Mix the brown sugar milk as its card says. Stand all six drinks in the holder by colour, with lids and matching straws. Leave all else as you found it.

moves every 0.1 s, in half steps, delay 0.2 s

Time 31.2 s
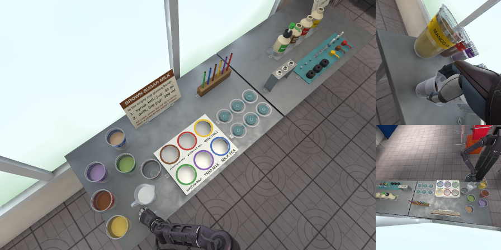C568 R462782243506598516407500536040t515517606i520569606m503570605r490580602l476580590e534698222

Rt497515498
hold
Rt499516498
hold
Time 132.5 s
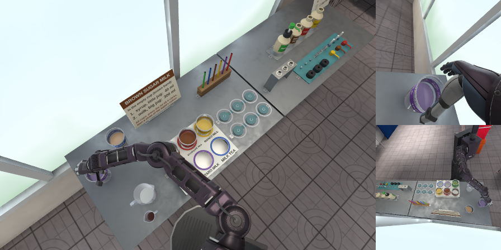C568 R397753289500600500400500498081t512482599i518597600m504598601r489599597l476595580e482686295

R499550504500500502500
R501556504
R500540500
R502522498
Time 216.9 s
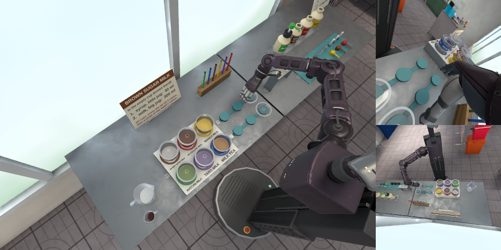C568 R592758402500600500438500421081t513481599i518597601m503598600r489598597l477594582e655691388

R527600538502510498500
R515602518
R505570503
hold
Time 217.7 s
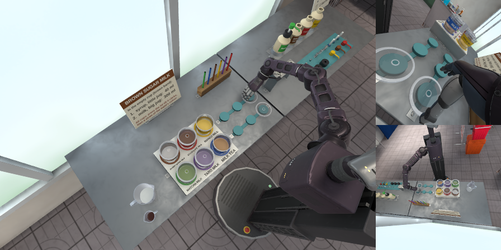C568 R602782416500600500430500429081t513481599i518597601m503598600r489598597l477594582e646703387

R501556504
R500562502
R500544500
R499522496
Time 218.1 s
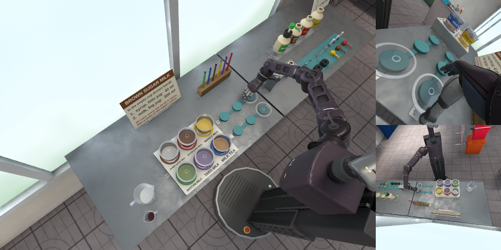C568 R602787416499600500429499429081t513481599i518597601m503598600r489598597l477594582e642707386

hold
hold
hold
hold
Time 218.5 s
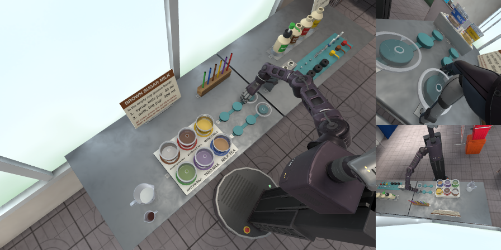C568 R602793417499600500429500429081t513481599i518597601m503598600r489598597l477594582e637713384

hold
R500498498
R498498498
hold
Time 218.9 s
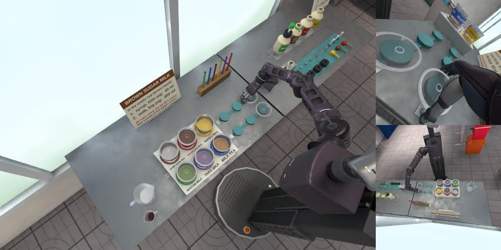C568 R602793417500600500429500429081t513481599i518597601m503598600r489598597l477594582e637713384

hold
hold
Rt493502501i500495503m500496502r500495502
Rt494508503i501495502m500495501r499495502
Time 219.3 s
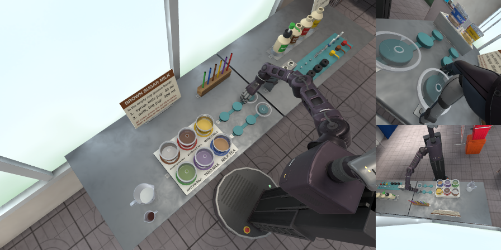C568 R602793417500600500429500429081t513481599i518597601m503598600r489598597l477594582e636713384

Ri502495502m499494501r498494502
Rt500508503i502494502m499494501r498494502
Rt501510504i503494502r499494502
Rt500510503m499496501r499494501l500503498
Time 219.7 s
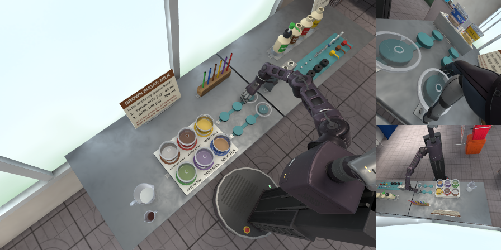C568 R602793417500600500429500429081t507485600i519593602m503594601r488594599l477594581e636713384

Ri502494502m499495501r500494501
Rt500510503r500494501
Rt501509503i500495502r500494501
Rr499494501
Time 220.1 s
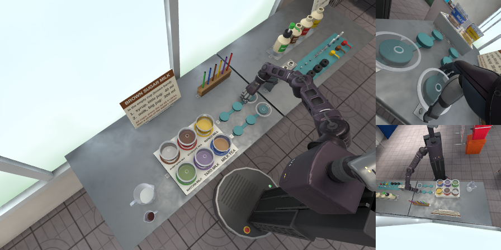C568 R602793417500600500429500429081t507486601i521592603m502592601r487588601l476596580e637713384

hold
hold
R495468495
R488440488500504500500e552440521
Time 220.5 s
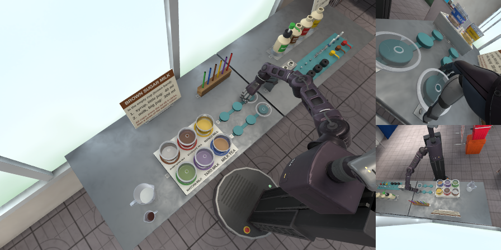C568 R602793417500600500429500429081t507484601i521591603m502591602r486586601l476596579e636713384

R464426468500512500500
R439432444500520500500
R419438431500522500500
R414444426500524502500
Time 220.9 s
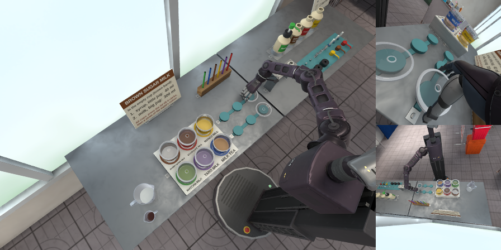C568 R599784414500600500427500432081t508484601i521591603m502591602r486585601l476596579e645703387

R414450426498526502500
R414450426498526500500e495476505
R412450426498526500500e481476507
R412450426498526500500e469474509
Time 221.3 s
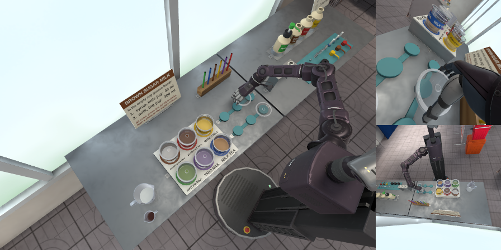C568 R583773401500600501417501445081t508484601i521591603m502591602r486585601l476596579e651696388

R414450426498526500500e457476510
R414450428500526500500e449476509
R414450426500526500500e443474508
R412450426498526500500
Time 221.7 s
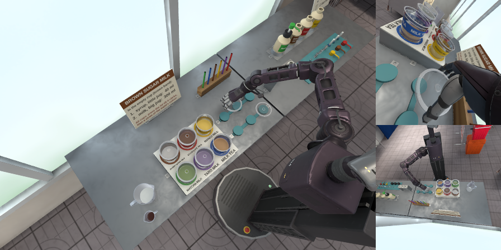C568 R565763386500600500408500460081t508484601i521591603m502591602r486585601l476596579e644691390

R414450428498528500500
R414450428500528500500
R414452428500528502500
R414460428500526502500
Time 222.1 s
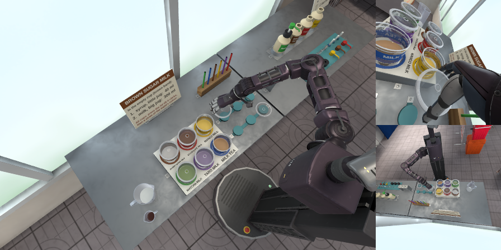C568 R548753372500600500403500477081t508484601i521591603m502591602r486585601l476596579e631686391

R429504439498522500500
R445542453498518500500
R469544473
R490520488
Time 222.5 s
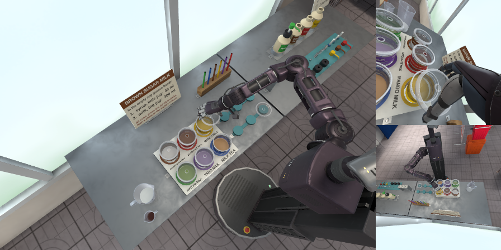C568 R531747358500600500400500494081t508484601i521591603m502591602r486585601l476596579e613687388

hold
R504498497502500500500
R500498498
hold
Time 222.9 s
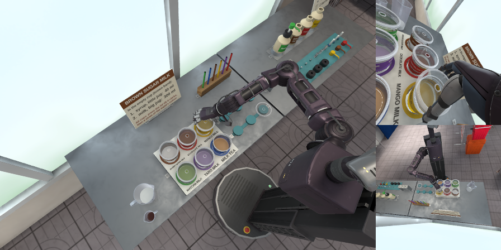C568 R527753355500600499400500499081t508484601i521591603m502591602r486585601l476596579e608691386

hold
hold
hold
R502500498
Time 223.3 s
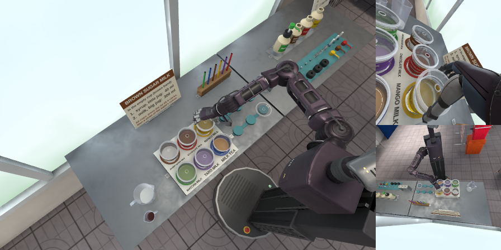C568 R527753355500600500400500499081t508484601i521591603m502591602r486585601l476596579e608691386

hold
hold
R502498498
hold
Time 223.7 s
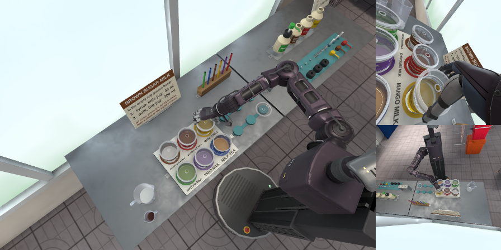C568 R527753355500600500400500499081t508484601i521591603m502591602r486585601l476596579e608691386

hold
R499518506498500500500
R500534512496500501500e504512499
R500538512
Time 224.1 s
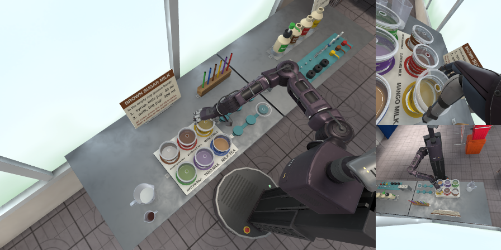C568 R528753355500600500400500499081t508484601i521591603m502591602r486585601l476596579e608691386

R501526504
R500514498
hold
hold
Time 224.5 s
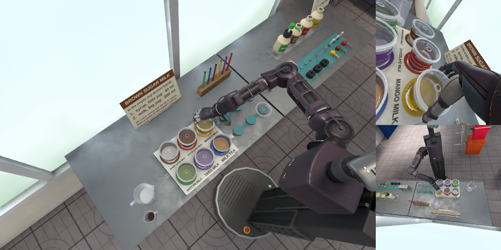C568 R527760358500600498400500499081t508484601i521591603m502591602r486585601l476596579e609694386

Rt499497499i501503499m500505499r500503500
Rt499495498i501502499r499505499
Ri502502499m500505499r499505499
Rt499498499i502502499m500505499r498505498
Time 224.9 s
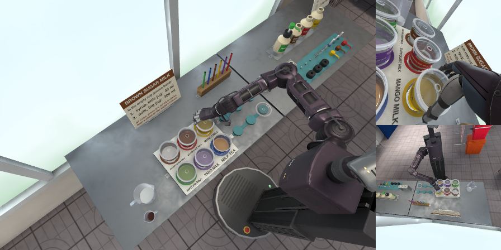C568 R527760357500600498400500499081t508484600i522592603m502591602r486586601l476596579e608694386

Rt499498499m500505499r499505498
Rt499498499i500502499r499505498
Ri499502499m500503500r499505498
Ri499502499m500503500
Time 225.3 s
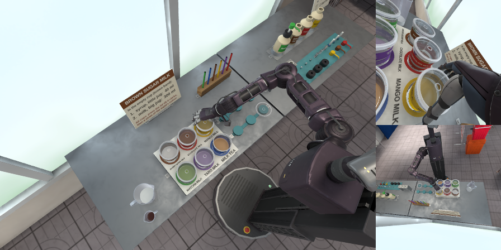C568 R527760357500600498400500499081t507482600i524595602m502598601r486592599l476597579e608694386

Rt499498499i500502499r499503499
Rt499498499i500502499m500502500
Rt500497498i498503498m501500501r501501500
Rt501498499i498503498m501500501r501501500
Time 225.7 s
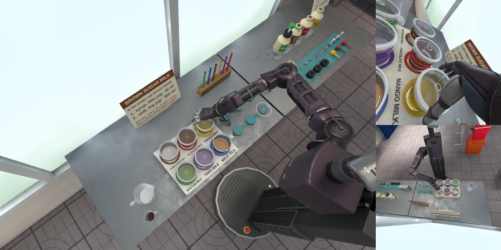C568 R527760357500600498400500499081t507481599i523597601m502602600r485596598l475597579e608694386

Rt500497499i499504498m501500501
Rt500495497i499504498m501500501r501501500
Rt500495497i499503498
R497496496t500495497i499502499
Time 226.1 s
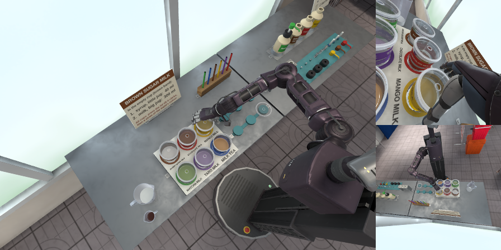C568 R527760357500600498400500499081t507481599i521601598m502603601r487597598l476597579e608694386

R495492497502500502500t500497498i499502499m500500501r501500500
R495476497504500501500
R497466496i499502498m500501500
R500472498
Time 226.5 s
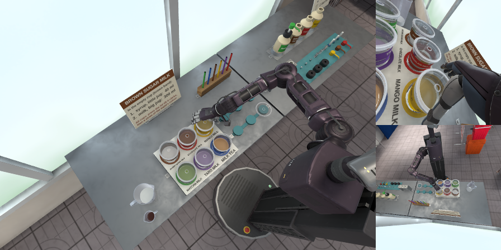C568 R527760357500600499400500499081t507476596i520603597m503603602r488598598l476597579e608694386

R502488498i500501500
Ri500499501
hold
Ri500499500
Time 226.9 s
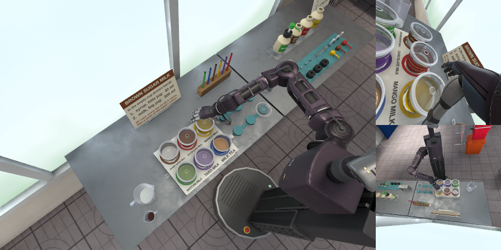C568 R527755357499600500400499499081t507475595i520605596m503604602r488598598l476597579e608692386

R502498498t506519509i498479509m500482503r501488504l500490508
R506496499i498478508
R508494501i498483506r501489504
R506496499i500493502r501493501l500496503
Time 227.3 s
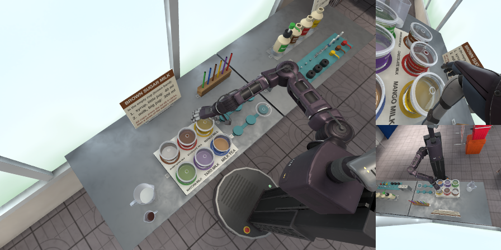C568 R527755357499600500400499499081t508477597i519600599m503600603r488596599l476595580e608692386

R502500498t500501500m500495500l500496502
R499504496r500497500
R499506496t500506501i500493501
R500506498t500503501i500499500
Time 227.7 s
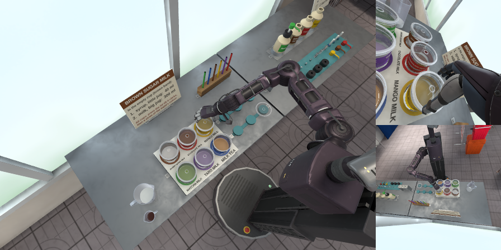C568 R528754358499600500400499499078t513494604i518582605m503585605r490583602l476584588e610691386

R500510498t500513502i499496501m500496501
R502514498t500500499i500503499m500499500
R501516496t500499499
R502520498t500497499m500501500
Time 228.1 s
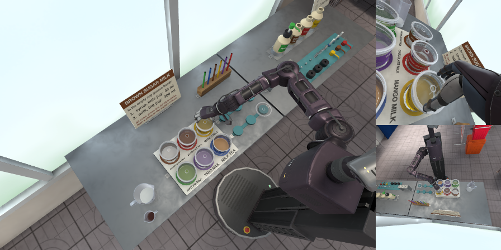C568 R528756358499600500400499499070t513498605i518579606m503581605r489582602l476582589e609692386

R502524498t501497500
R502528498m501502501
R502530500m501503501
Rm501505501
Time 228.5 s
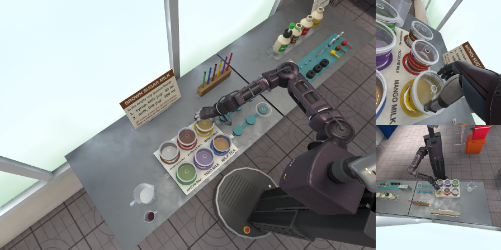C568 R527757358499600500400499499070t512497604i518581605m503579604r489582602l476582589e609693386

Rt502499500m501506502
Rm501507502
Rt503499500
Rm500508501
